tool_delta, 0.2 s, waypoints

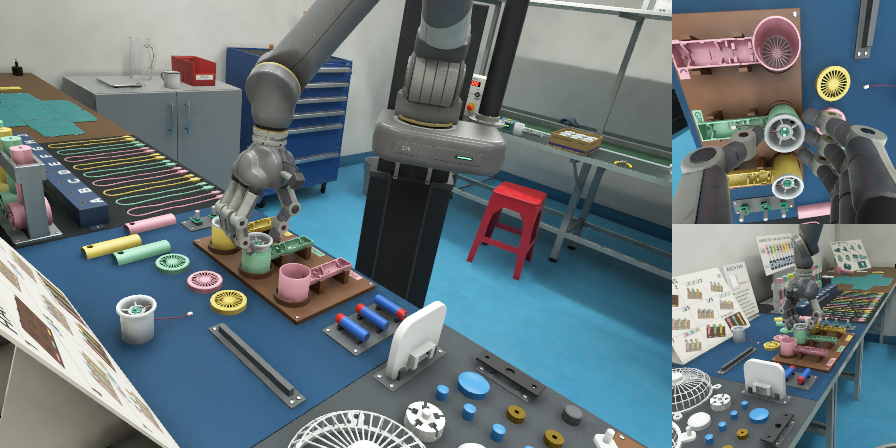R -95 416 814, -4 100 -5, -79 -6 -61, 52, tips 0 -38 176, 30 33 178, 0 37 179, -30 32 178. Base. Camera 502, 5 42 91, 99 -12 0

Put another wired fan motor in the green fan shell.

R500500501500500495485t500503499i500501500m500494499r500500500 B500500500
